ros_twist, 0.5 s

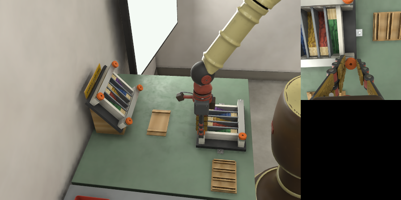R 501 182 84, 0 0 -100, -1 100 0, 27. Base. Camera 451 1081 1022, 20 -73 -65, -98 -19 -8

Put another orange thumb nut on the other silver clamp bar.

twist: {linear: {x: 0.000, y: 0.001, z: -0.001}, angular: {x: -0.01, y: 0.00, z: -1.27}}
gripper: {position: 0.022}
cmd_vel: {linear: {x: 0.000, y: 0.000}, angular: {z: 0.000}}
